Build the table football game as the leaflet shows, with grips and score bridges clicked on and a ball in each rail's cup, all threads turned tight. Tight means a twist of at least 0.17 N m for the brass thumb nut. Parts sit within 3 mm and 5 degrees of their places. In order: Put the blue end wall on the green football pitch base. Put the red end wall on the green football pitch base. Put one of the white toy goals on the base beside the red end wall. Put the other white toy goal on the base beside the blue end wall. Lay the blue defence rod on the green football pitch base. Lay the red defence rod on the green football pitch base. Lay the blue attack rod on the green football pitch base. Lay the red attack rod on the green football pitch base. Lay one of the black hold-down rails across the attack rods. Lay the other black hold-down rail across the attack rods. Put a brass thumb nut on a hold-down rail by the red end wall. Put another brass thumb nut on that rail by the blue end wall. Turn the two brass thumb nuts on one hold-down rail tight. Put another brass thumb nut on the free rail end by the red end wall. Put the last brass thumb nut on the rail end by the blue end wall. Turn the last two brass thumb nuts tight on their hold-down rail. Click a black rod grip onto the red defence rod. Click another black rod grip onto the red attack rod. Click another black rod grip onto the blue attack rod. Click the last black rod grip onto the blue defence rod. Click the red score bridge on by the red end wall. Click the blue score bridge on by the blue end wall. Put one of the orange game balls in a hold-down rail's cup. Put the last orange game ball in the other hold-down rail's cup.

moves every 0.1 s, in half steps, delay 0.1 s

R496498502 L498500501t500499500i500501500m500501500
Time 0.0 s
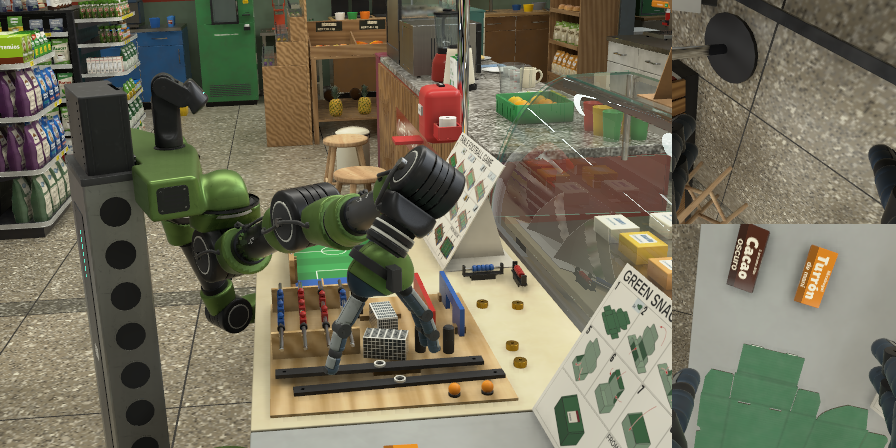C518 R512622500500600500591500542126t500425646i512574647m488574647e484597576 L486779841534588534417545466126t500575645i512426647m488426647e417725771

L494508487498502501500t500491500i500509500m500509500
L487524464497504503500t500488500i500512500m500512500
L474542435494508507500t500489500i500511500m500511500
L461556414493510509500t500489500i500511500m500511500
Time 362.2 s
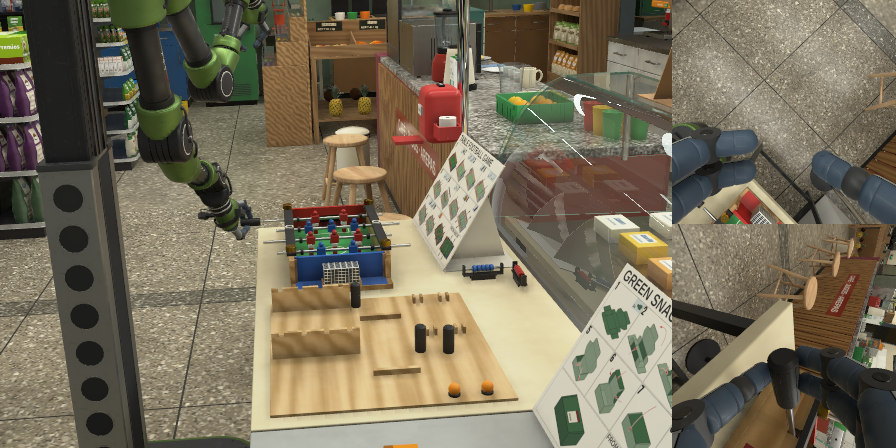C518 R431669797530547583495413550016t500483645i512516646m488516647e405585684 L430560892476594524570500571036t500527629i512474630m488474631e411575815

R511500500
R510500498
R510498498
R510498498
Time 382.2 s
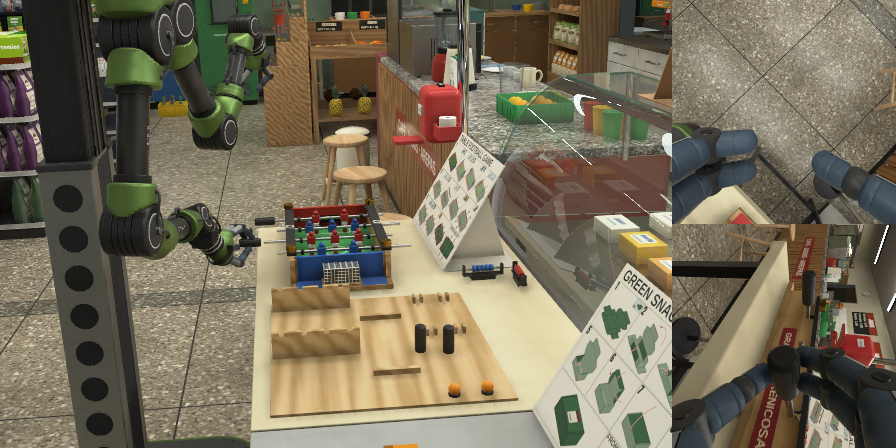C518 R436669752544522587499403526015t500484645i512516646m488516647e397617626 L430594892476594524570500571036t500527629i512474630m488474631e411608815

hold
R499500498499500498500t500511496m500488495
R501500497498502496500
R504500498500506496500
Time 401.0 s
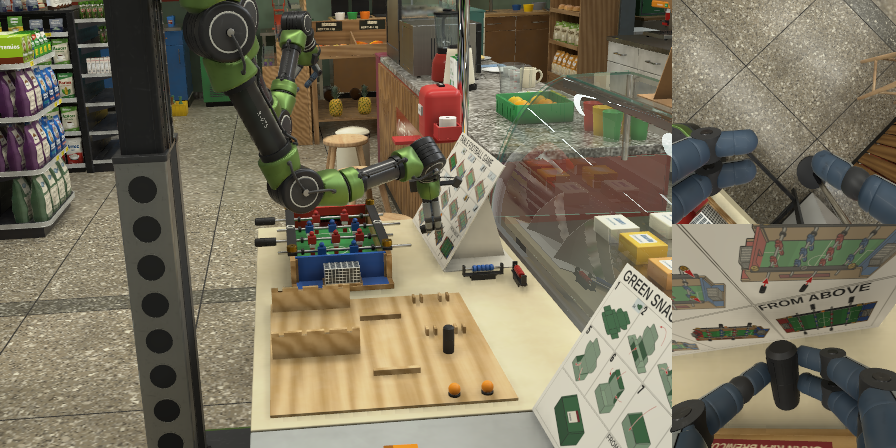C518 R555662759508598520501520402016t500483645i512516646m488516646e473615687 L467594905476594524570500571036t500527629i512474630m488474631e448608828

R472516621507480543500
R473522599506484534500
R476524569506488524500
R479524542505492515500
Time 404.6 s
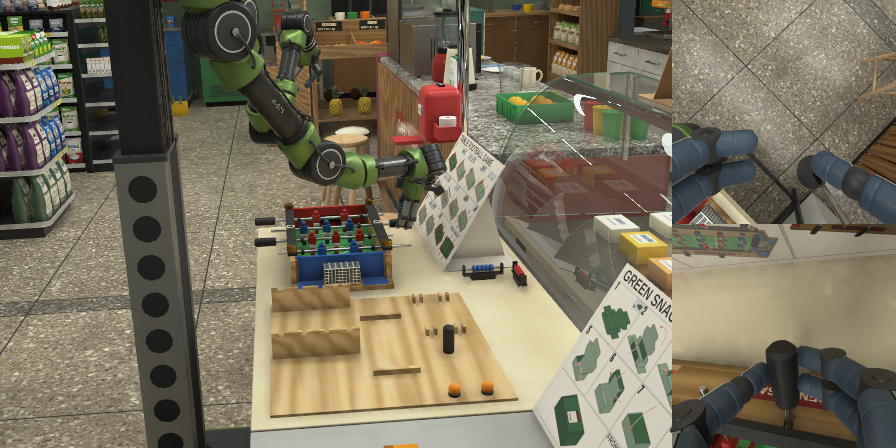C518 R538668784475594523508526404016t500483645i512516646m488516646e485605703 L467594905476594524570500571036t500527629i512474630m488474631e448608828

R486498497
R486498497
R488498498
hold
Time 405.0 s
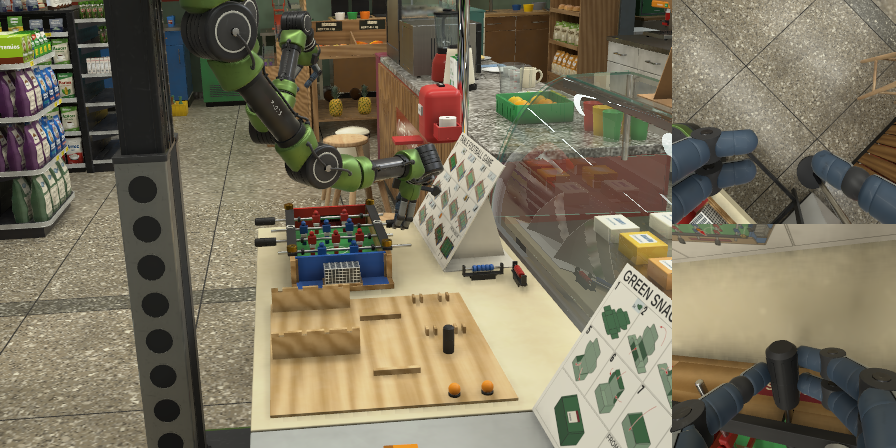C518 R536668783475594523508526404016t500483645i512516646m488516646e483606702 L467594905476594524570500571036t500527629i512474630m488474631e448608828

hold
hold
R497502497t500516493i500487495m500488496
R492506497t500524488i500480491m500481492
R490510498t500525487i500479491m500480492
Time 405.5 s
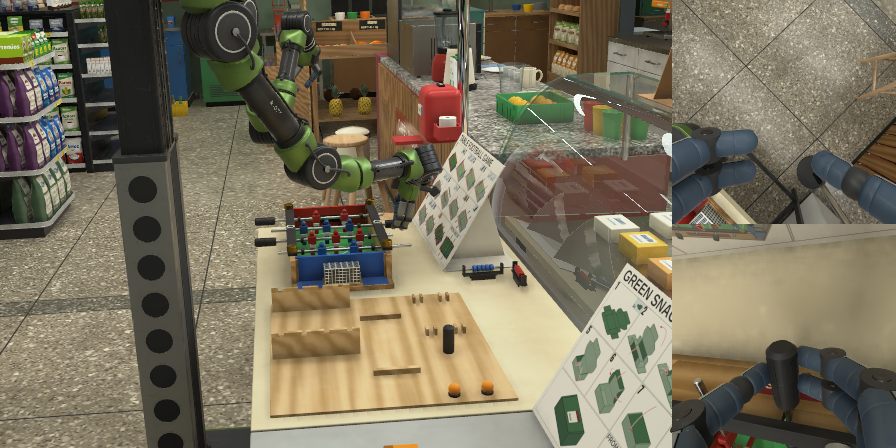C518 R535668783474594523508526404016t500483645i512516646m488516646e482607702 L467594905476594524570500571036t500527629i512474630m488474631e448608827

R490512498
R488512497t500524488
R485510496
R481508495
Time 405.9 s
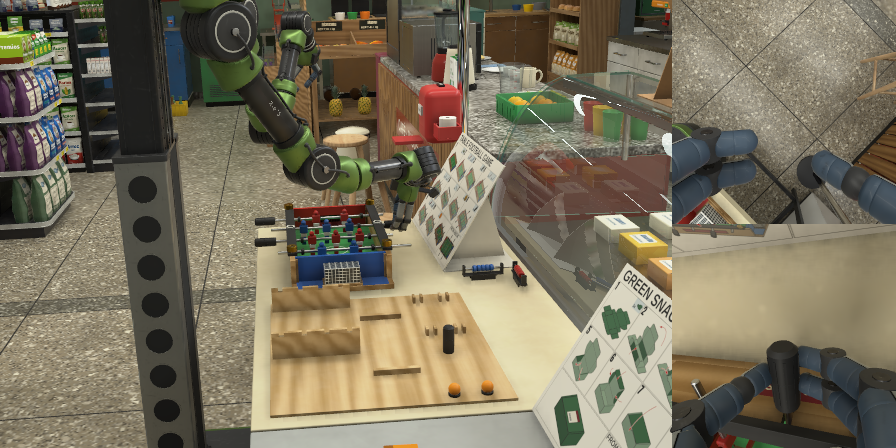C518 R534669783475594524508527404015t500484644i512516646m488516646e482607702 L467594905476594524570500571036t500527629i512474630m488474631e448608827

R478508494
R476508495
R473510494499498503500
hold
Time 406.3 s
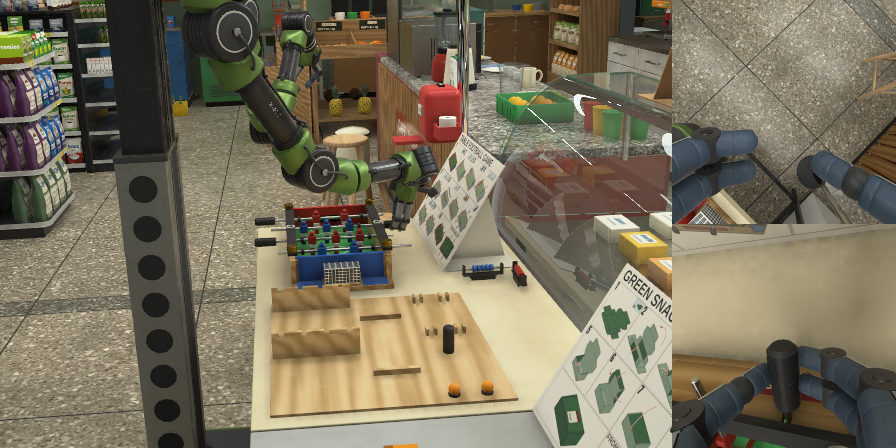C518 R534669783476594524507527404015t500484644i512516646m488516646e480608701 L468594905476594524570500571036t500527629i512474630m488474631e448608827

hold
R482508495t500523490i500481493m500481493
R491504495t500518492i500485494m500485494
R498502496t500515494i500487496m500487496
R506500498501500502500t500513495i500489496m500489496
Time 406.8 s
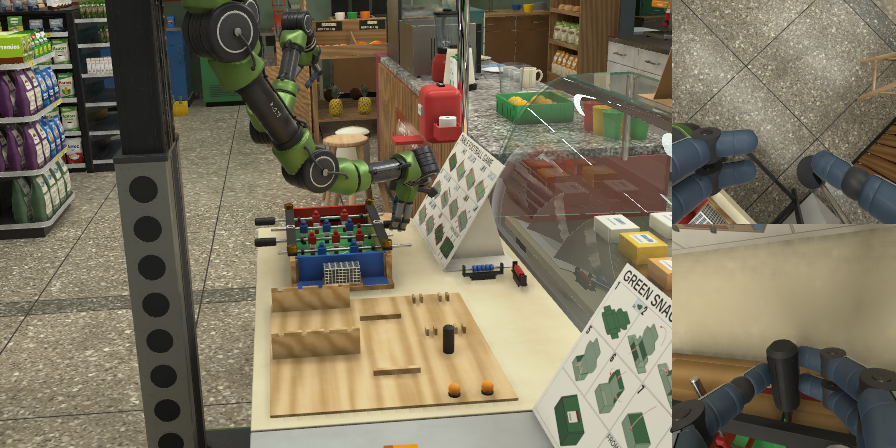C518 R534669783475594524508527404015t500484644i512516646m488516646e480608701 L467594905476594524570500571036t500527629i512474630m488474631e448608828

R510498498502500499500t500512496i500490497m500491497
R517496499t500511497i500491497
R522496499t500510497m500492498
R522496499t500510497i500492497
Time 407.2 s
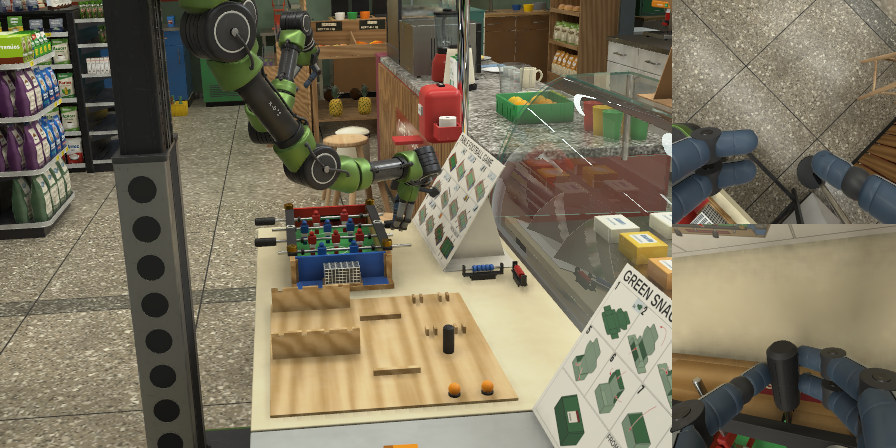C518 R535668784475594524508527404016t500483645i512517646m488517646e482606702 L467594905476594524570500571036t500527629i512474630m488474631e448608828

R514496498t500509497m500493498
Ri500493498
hold
hold
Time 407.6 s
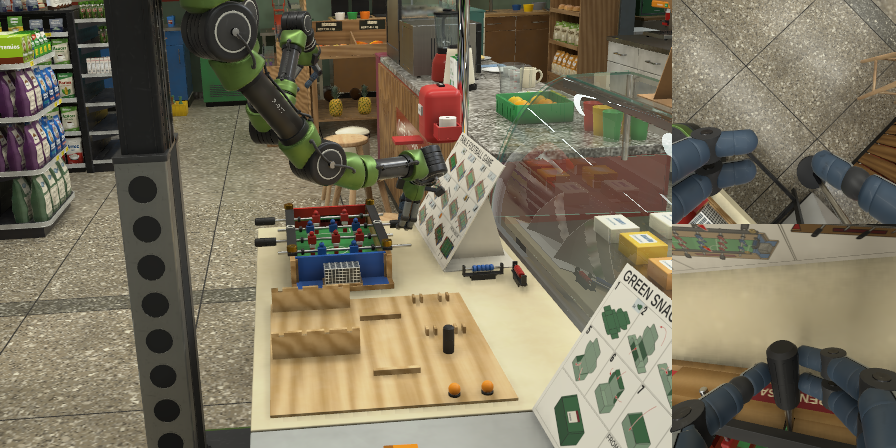C518 R539668784475594524508527404017t500483645i512517647m488517646e485605703 L467594905476594524570500571036t500527629i512474630m488474631e448608828

hold
Rt500507498i500494498m500495498
Rt500502499i500498499m500498499
Rt500499500i500501500m500501500
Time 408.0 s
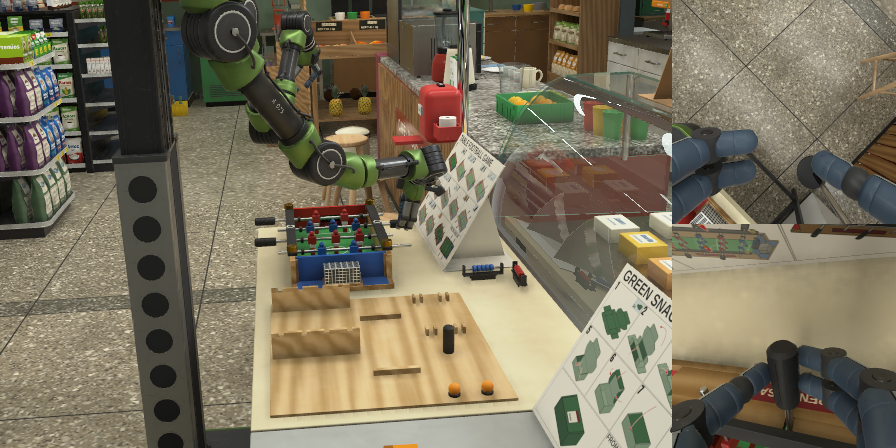C518 R538668784475594524508527404017t500483645i512517647m488517646e485605703 L467594905476594524570500571036t500527629i512474630m488474631e448608828

Rt500498500i500502500m500502500
Rt500497500i500503500m500503500
R497498499t500496500i500504500m500504500
Rt500494500i500506500m500506500
hold
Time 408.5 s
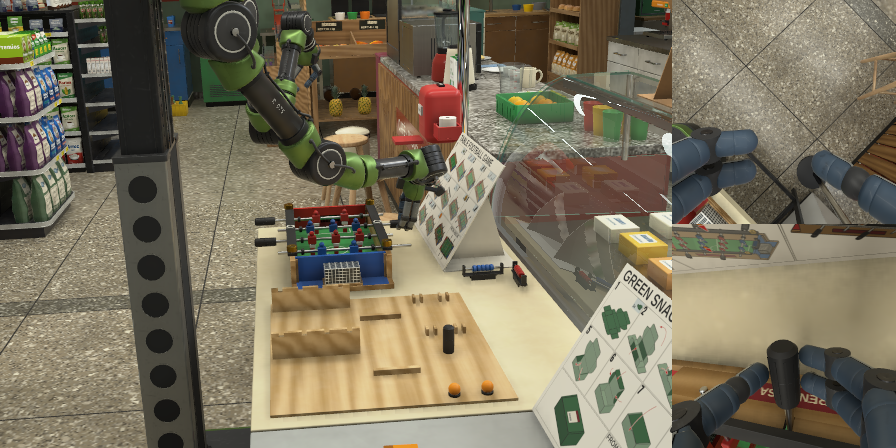C518 R538668784475594524508527404024t500479645i512520647m488520647e485605703 L467594905476594524570500571036t500527629i512474630m488474631e448608828

hold
hold
hold
hold
R501478491
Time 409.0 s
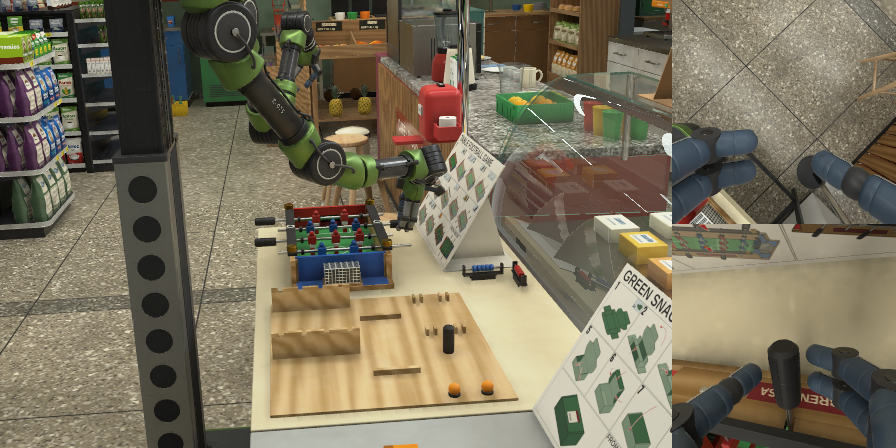C518 R538668784475594524508527404034t500474645i512525647m488525647e485605703 L467594905476594524570500571036t500527629i512474630m488474631e448608828

R505460481501502497500
R509448450501506487500
R509452415499510477500t500498500i500501499m500501500
R514464381497512468500
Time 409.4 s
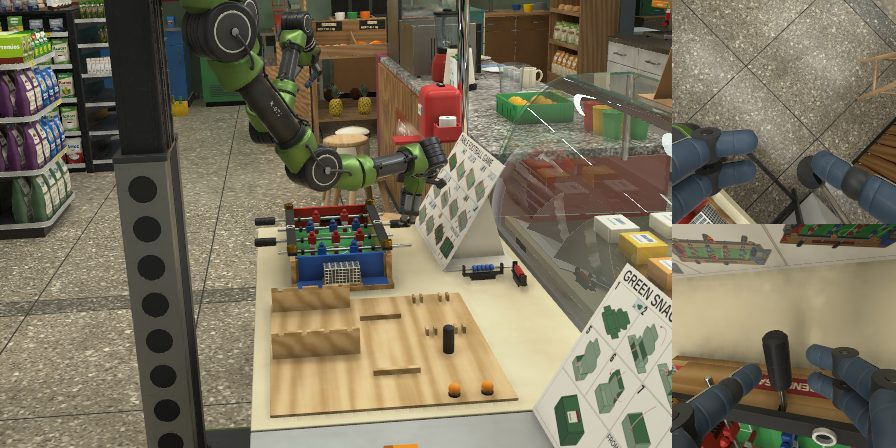C518 R540662779480595525507527404034t500474645i512525647m488525647e483607700 L467594905476594524570500571036t500527629i512474630m488474631e448608828

R517476358497514462500i500501500
R521490347495514459500
R522500344495514459500
R524508344495512459500
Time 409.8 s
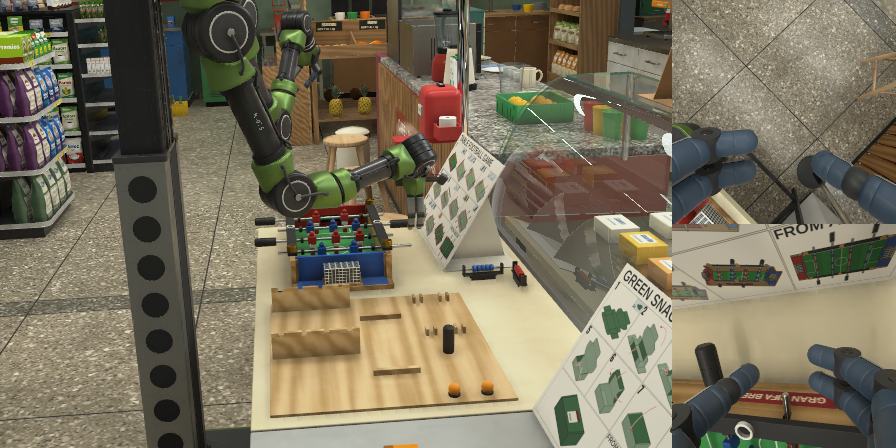C518 R544658754504597525505524403037t500473645i512526647m488526647e468617686 L467594905476594524570500571036t500527629i512474630m488474631e448608828

R524512344493512457500
R522516344493514457500
R522518344493516457500
R520520343492516456500
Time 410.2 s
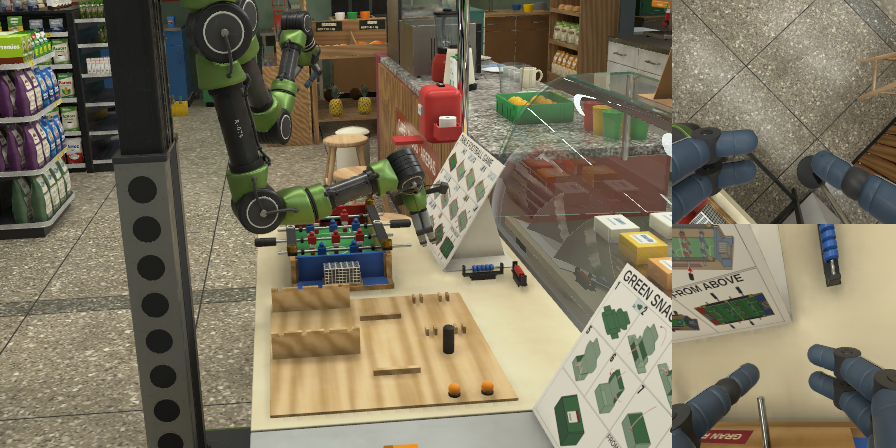C518 R550660727531593520503521402037t500472645i512526647m488526647e453622674 L467594905476594524570500571036t500527629i512474630m488474631e448608828

R518520344490516456500
R513522344488518457500
R511524345487522455500
R507524345487524455500
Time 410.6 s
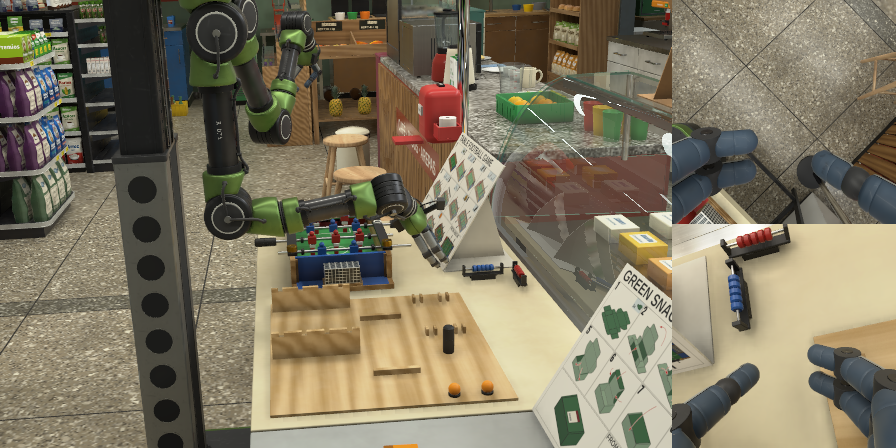C518 R554663699556582512497516401037t500472645i512526647m488526647e438623670 L467594905476594524570500571036t500527629i512474630m488474631e448608828

R502524344485526454500
R495522343483528455500
R489522344481532456500
R483518344479536457500
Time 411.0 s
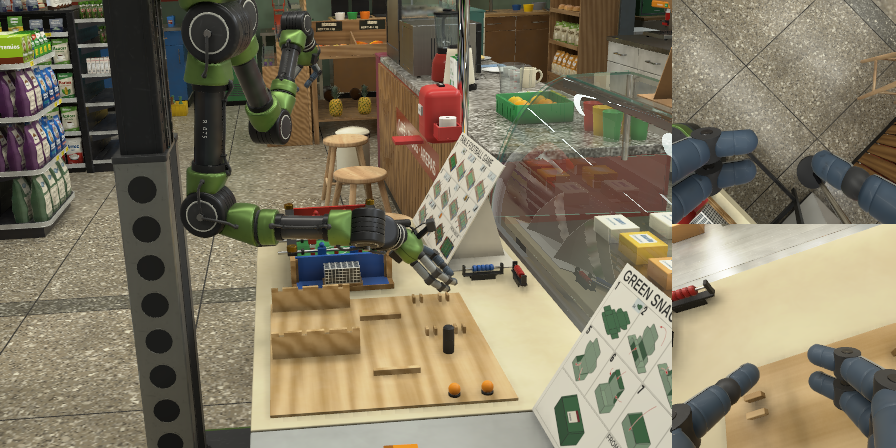C518 R555667671577564495486510402037t500472645i512526647m488526647e427622672 L467594905476594524570500571036t500527629i512474630m488474631e449608828

R475516345477540458500
R465512354476544460500
R457510364476546465500
R454506383478546468500
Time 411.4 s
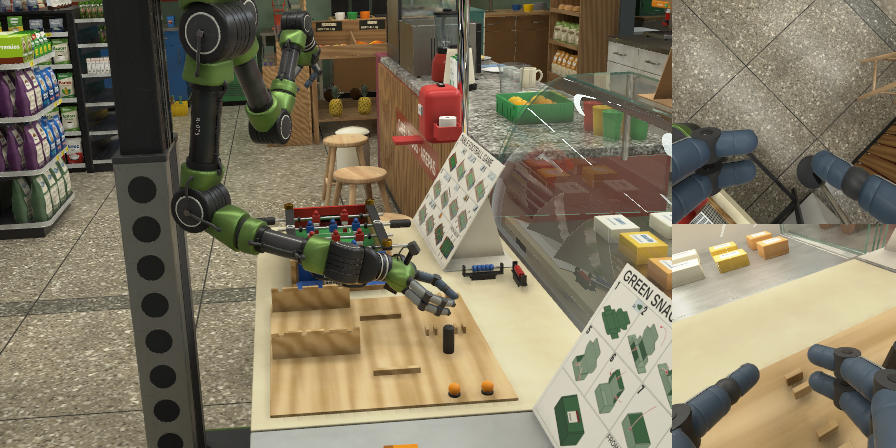C518 R552668644586541469465504407037t500472645i512526647m488526647e422621677 L467594905476594524570500571036t500527629i512474630m488474631e449608828

R456506403480540474500
R463508429484532483500
R475508452488524488500
R484506474
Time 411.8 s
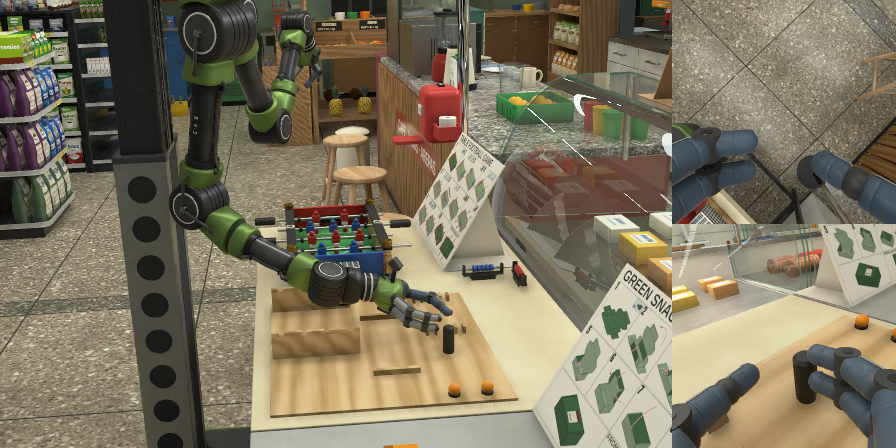C518 R545669628581524447445501416037t500472645i512526647m488526647e421620681 L467594905476594524570500571036t500527629i512474630m488474631e449608828

R493504488
hold
R498500496500502500500
hold
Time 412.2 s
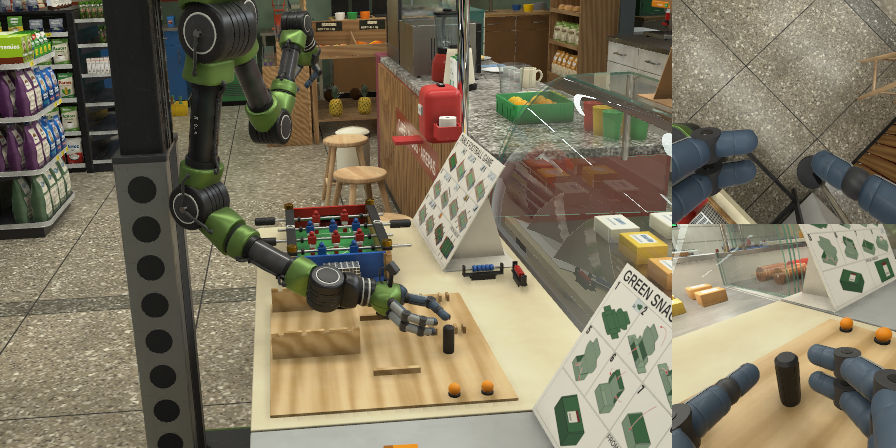C518 R543669626580521443442500419037t500472645i512526647m488526647e421620681 L467594905476594524570500571036t500527629i512474630m488474631e449608828

hold
R509514492
R519530483498498501500t500503500i500496500m500496500
R524536481t500504500i500495500m500495500
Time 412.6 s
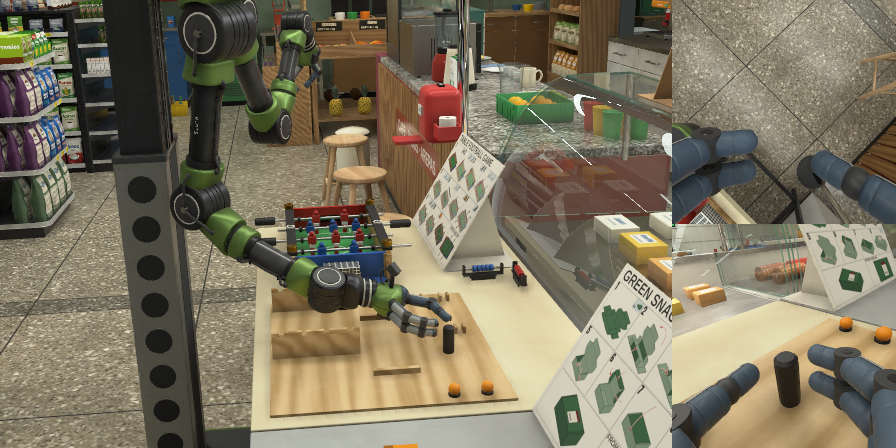C518 R545671625579521443441500419037t500473645i512526647m488526647e421621680 L467594905476594524570500571036t500527629i512474630m488474631e449608828

R520534481t500504500i500495500m500495500
R512522488t500504500i500495500m500495500
Rt500504500i500495500m500495500
Rt500504500i500495500m500495500
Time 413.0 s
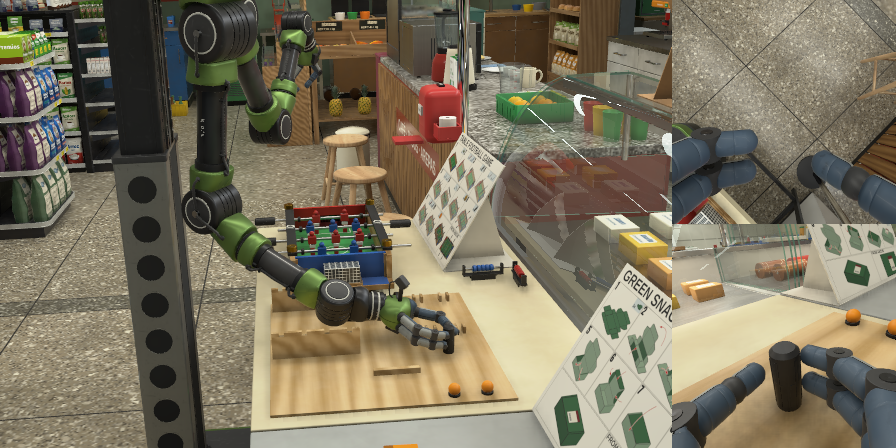C518 R548676622580521443442499419025t500478645i512520647m488520647e428622677 L467594905476594524570500571036t500527629i512474630m488474631e449608828

Rt500504500i500495500m500495500
Rt500504500i500495500m500495500
Rt500499500i500499500m500499500
Rt500505498i500496498m500496498
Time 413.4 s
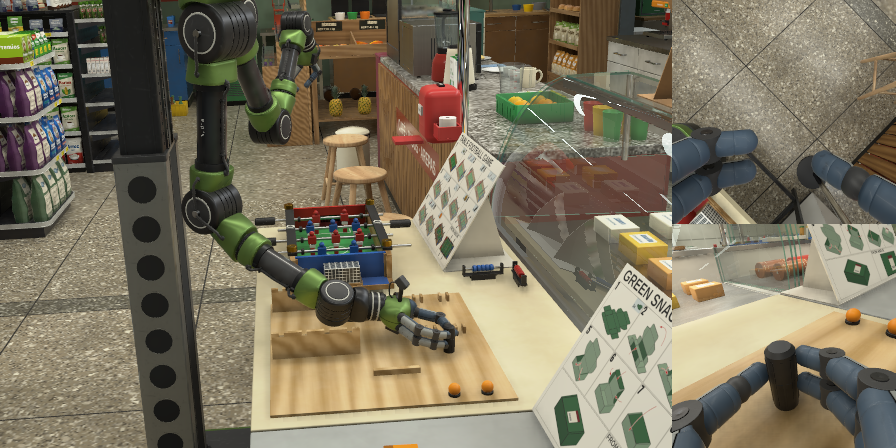C518 R548676622580521443442499419019t500480646i512516647m488516647e428622677 L467594905476594524570500571036t500527629i512474630m488474631e449608828

Rt500510496i500492497m500492497
Rt500514495i500490496m500490496
Ri500490496
R497502499i500489496m500490496
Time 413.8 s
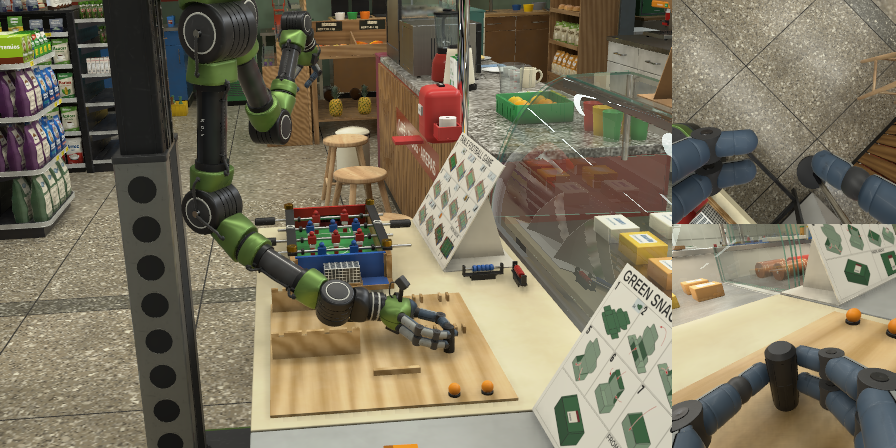C518 R548676622580521443442499419016t500482645i512515647m488515646e428622677 L467594905476594524570500571036t500527629i512474630m488474631e449608828

hold
hold
hold
R498484501503498501500
R499466507505496502500
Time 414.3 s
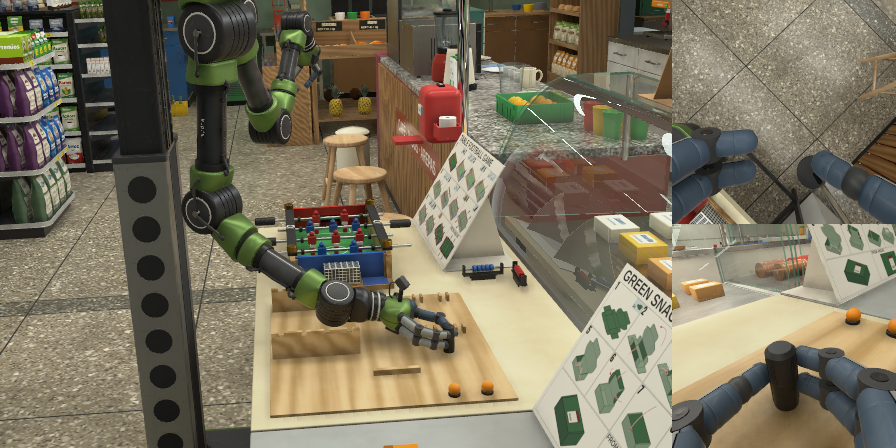C518 R548676622580521443442499418016t500482645i512515646m488515646e428622677 L467594905476594524570500571036t500527629i512474630m488474631e449608828

R503450532514486507500
R504446564523474514500
R508448599532460523500
R510454624539450531500
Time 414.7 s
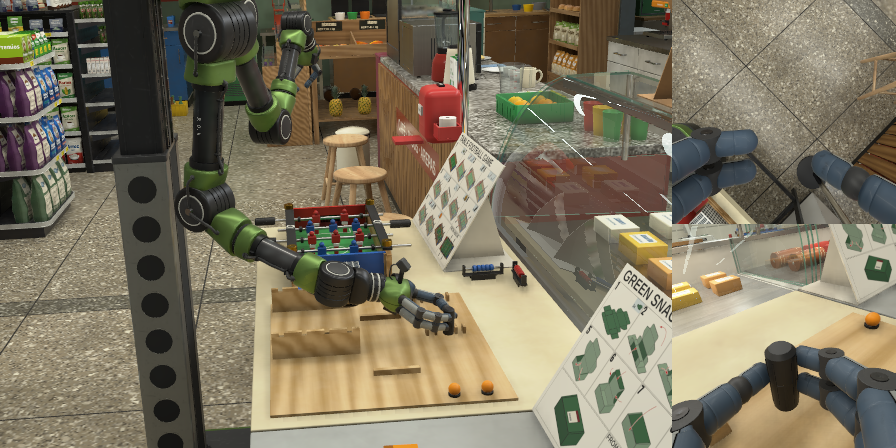C518 R549668630584531455451505413016t500482645i512515646m488515646e424621679 L467594905476594524570500571036t500527629i512474630m488474631e449608828

R512462639543446538500
R513468647544444542500
R516474648543444545500
R517480650542444547500
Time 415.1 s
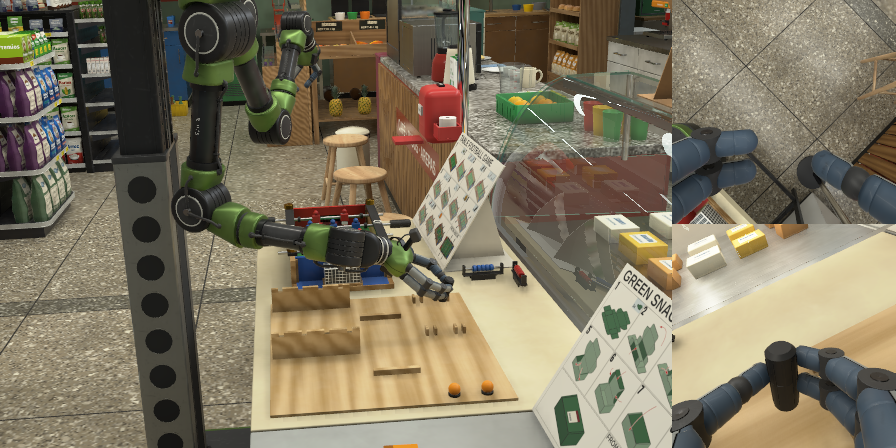C518 R551662656582557493478520404016t500482645i512515646m488515646e422621678 L467594905476594524570500571036t500527629i512474630m488474631e449608828

R517484650539444551500
R516488652538442553500
R516492652536444554500
R515496655535446557500
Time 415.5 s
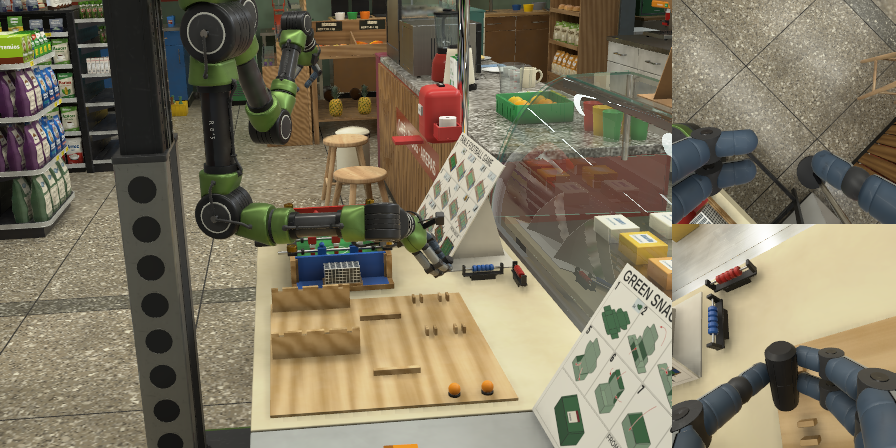C518 R553660684556576532501538408016t500482645i512515646m488515646e436623671 L467594905476594524570500571036t500527629i512474630m488474631e449608828

R513502656534448557500
R511506656532450558500
R507512652527454558500
R501516643525458557500
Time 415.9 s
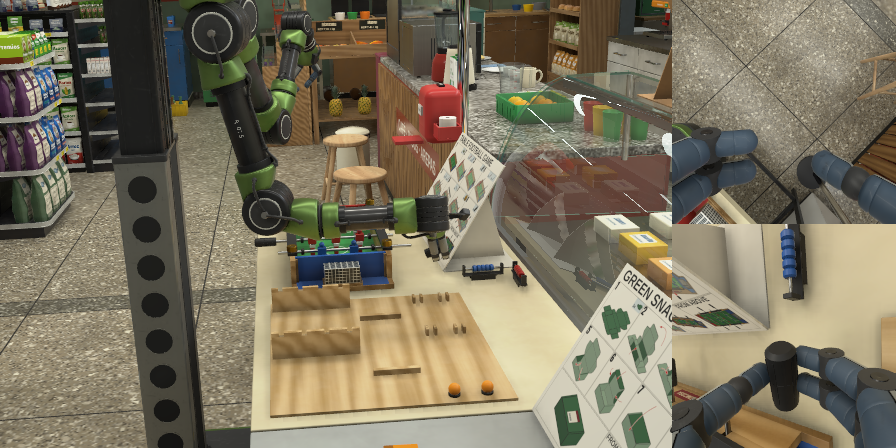C518 R554662713513580558510557419016t500482645i512515646m488515646e459621669 L467594905476594524570500571036t500527629i512474630m488474631e449608828

R495522624521466550500
R490524602517472540500
R487526571512482528500
R487522545508488518500
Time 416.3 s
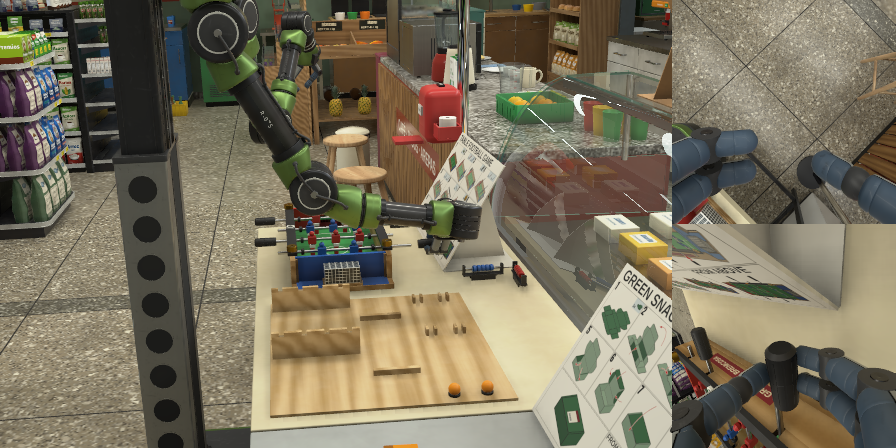C518 R553666735477572566508568427016t500482645i512515646m488515646e483612675 L467594905476594524570500571036t500527629i512474630m488474631e448608828

R489516520
R494506507
hold
hold
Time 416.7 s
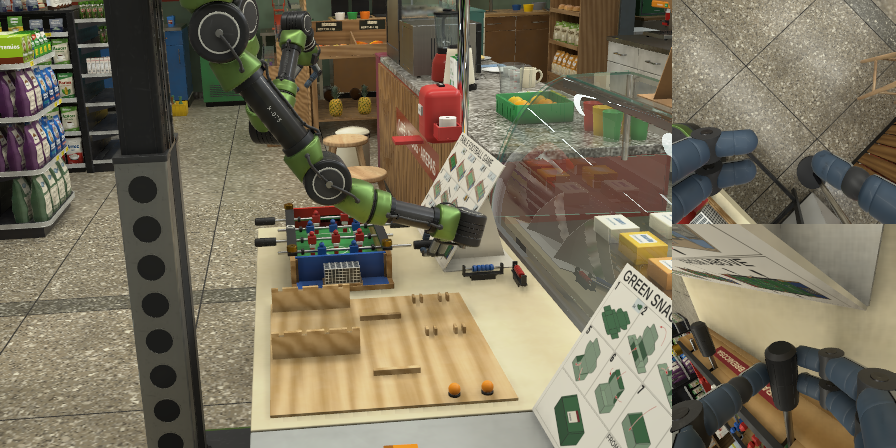C518 R551669739471569566506571429016t500482645i512515646m488515646e490608677 L467594905476594524570500571036t500527629i512474630m488474631e448608828

hold
R497498499
R495498498
R491500499501498502500
R490500498
R488498498
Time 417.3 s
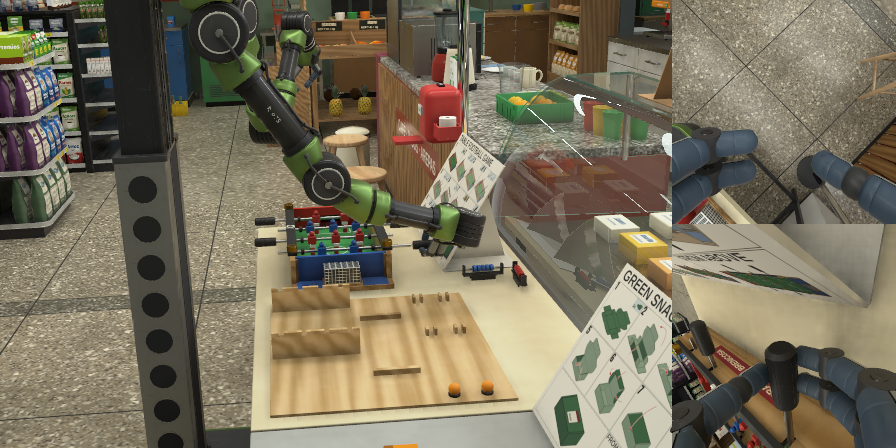C518 R550669739470569566506571429016t500482645i512515646m488515646e489608677 L467594905476594524570500571036t500527629i512474630m488474631e448608828

R486498497
R484498498
R486498497502500499500
R486498497
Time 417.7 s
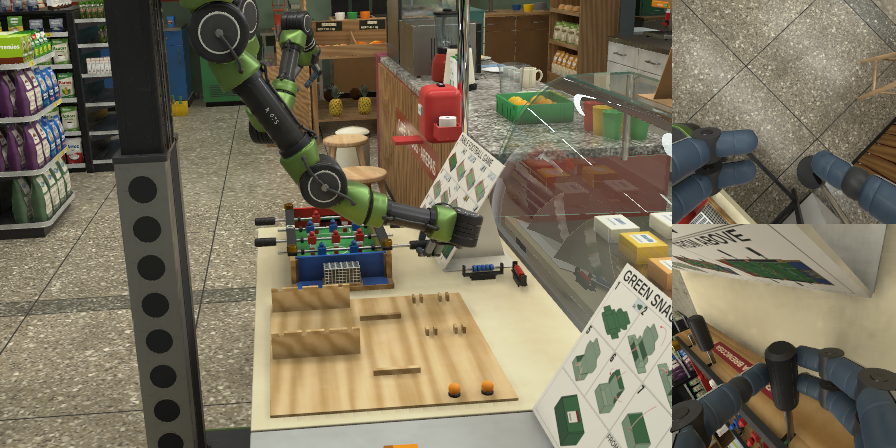C518 R548669739470569566506571430016t500482645i512515646m488515646e487610677 L467594905476594524570500571036t500527629i512474630m488474631e448608828

R485498496
R485498496
R483498496
R484498498
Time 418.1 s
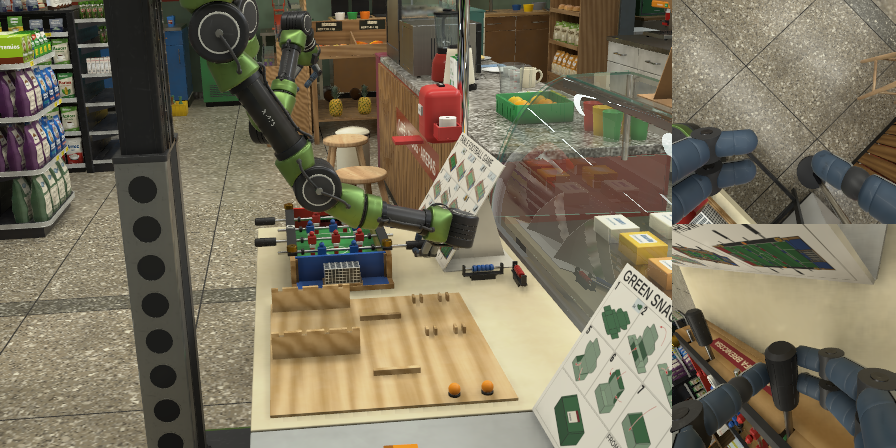C518 R546669738470568567506571430016t500482645i512515646m488515646e484611677 L467594905476594524570500571036t500527629i512474630m488474631e448608828

R484498498
R486500497
R486500497
R486498497
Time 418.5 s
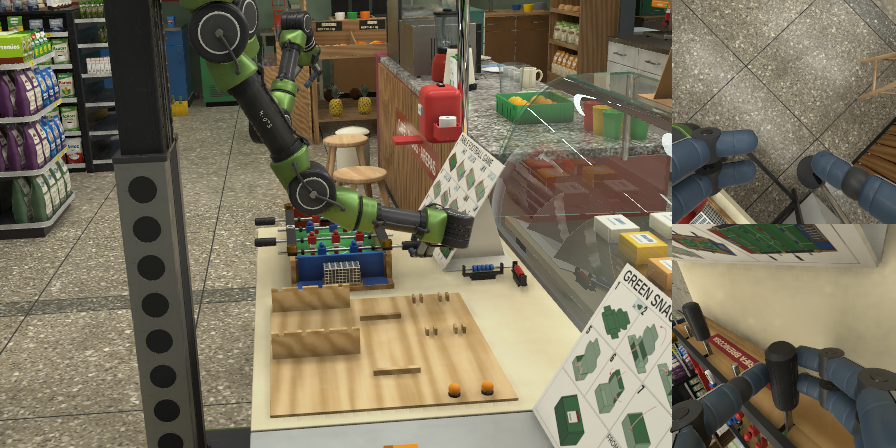C518 R543669738470568567506571430016t500482645i512515646m488515646e481613676 L467594905476594524570500571036t500527629i512474630m488474631e448608828

R484498498
R483498496
R483498496
R486498497
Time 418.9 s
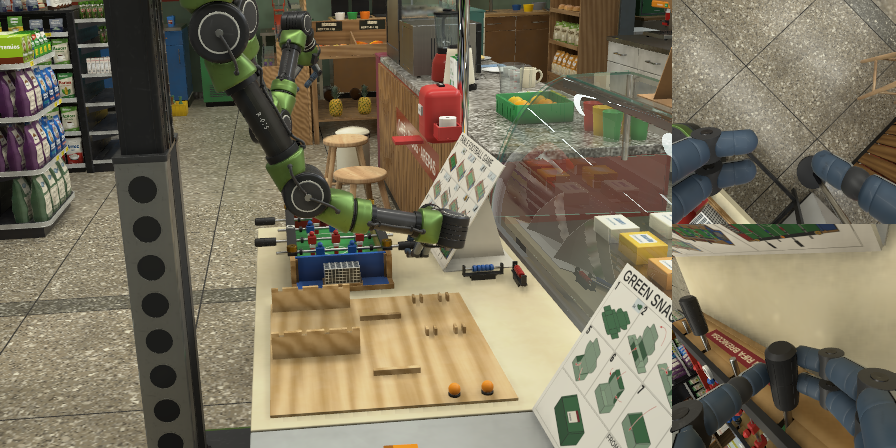C518 R541669738470568567506571430016t500482645i512515646m488515646e478614676 L467594905476594524570500571036t500527629i512474630m488474631e448608828

R486498497
hold
hold
hold
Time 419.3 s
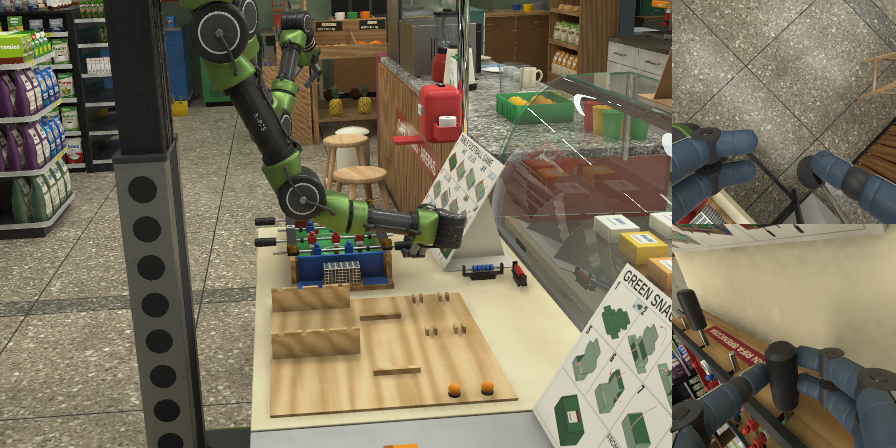C518 R539669738470568567506571430016t500482645i512515646m488515646e476615676 L467594905476594524570500571036t500527629i512474630m488474631e448608828

R497502497t500515495i500487495m500487495
R495506498t500523489i500480491m500481491
R492510497t500524489i500479491m500480491
R492510497t500524488m500480491
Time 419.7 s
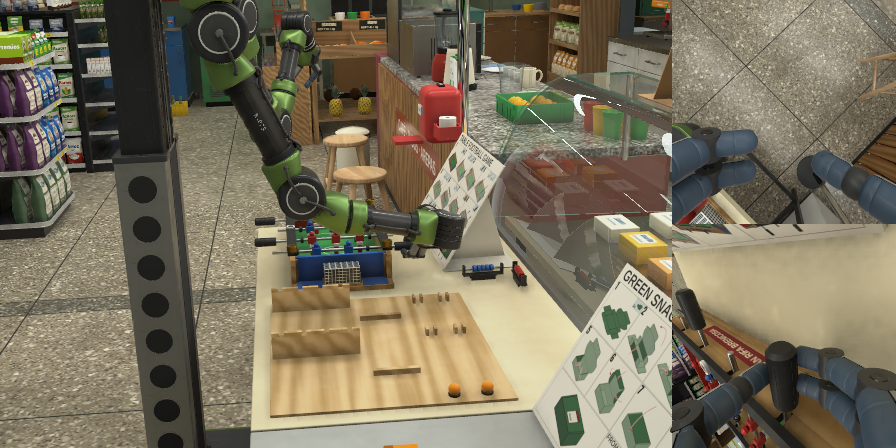C518 R539669738470568567506571430015t500483644i512515646m488514646e476615676 L467594905476594524570500571036t500527629i512474630m488474631e448608828

R490512498
R488514498
R486514497
R482514499m500483493
